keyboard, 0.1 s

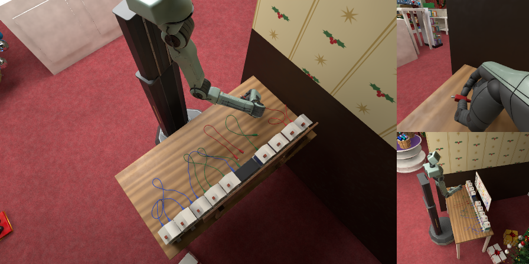R 239 1442 830, -45 83 32, 59 0 81, 0, tips 22 41 129, 25 68 131, 8 53 80, -13 49 72. Base. Camera 1485, -4 92 38, 100 4 0

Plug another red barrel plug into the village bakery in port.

> d12 r16 s2 e7 thumb 1 2 -1 index 0 -2 -1 ring 0 0 -1
